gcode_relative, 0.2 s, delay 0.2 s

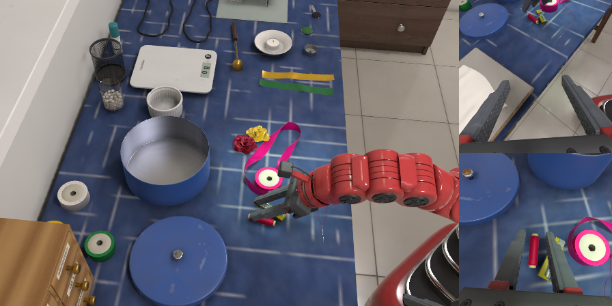R 581 -424 53, 36 -55 -75, -84 -55 0, 30. L 584 -91 134, -1 -75 -66, -100 3 -2, 80. Camera 997 -53 944, -41 -46 -79, -77 64 3

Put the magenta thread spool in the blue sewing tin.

T1 G91 G1 X0.4 Y-0.1 Z-9.8
